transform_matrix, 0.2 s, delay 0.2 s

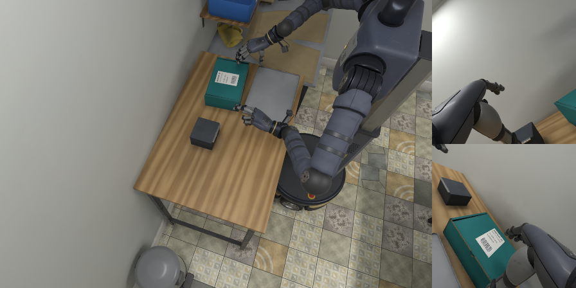R 506 -50 181, 21 11 -97, 80 54 24, 96, tips 15 -12 123, 21 106 124, 4 107 125, -12 107 121, -28 103 103. L 429 261 181, 87 0 -50, -50 -1 -87, 96, tips 15 12 123, 24 -106 124, 6 -106 125, -10 -40 66, -21 -39 60. Base. Camera 258 923 1217, 19 -42 -89, -92 -39 -1
right matrix: -0.555 0.804 0.214 0.506 0.832 0.544 0.110 -0.050 -0.028 0.239 -0.971 0.181; gripper: 0.096; thumb: 0.015 -0.012 0.123; index: 0.021 0.106 0.124; middle: 0.004 0.107 0.125; ring: -0.012 0.107 0.121; little: -0.028 0.103 0.103
left matrix: 0.006 -0.500 0.866 0.429 -1.000 -0.009 0.002 0.261 0.007 -0.866 -0.500 0.181; gripper: 0.096; thumb: 0.015 0.012 0.123; index: 0.024 -0.106 0.124; middle: 0.006 -0.106 0.125; ring: -0.010 -0.040 0.066; little: -0.021 -0.039 0.060
base: 0.000 0.000 0.000

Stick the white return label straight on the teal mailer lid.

right matrix: -0.467 0.828 0.310 0.486 0.884 0.447 0.138 -0.071 -0.024 0.339 -0.940 0.191; middle: 0.004 0.107 0.126; little: -0.028 0.104 0.103
left matrix: 0.006 -0.500 0.866 0.429 -1.000 -0.009 0.002 0.260 0.007 -0.866 -0.500 0.181; ring: -0.010 -0.041 0.065
